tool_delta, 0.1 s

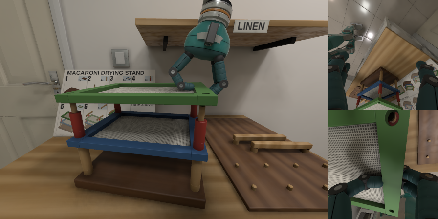R 61 57 270, -24 97 -10, 96 22 -18, 4, tips 0 -8 118, 12 12 131, -12 15 133. L -439 6 86, 21 97 12, -51 1 86, 126, tips 0 75 145, 12 -74 147, -12 -74 147. Base. Head -25 18. Camera 261, 0 30 95, 100 0 0

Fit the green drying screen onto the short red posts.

R500500499498499500496t500503506i500488493m500487491 L500500500 B500500500 E501500
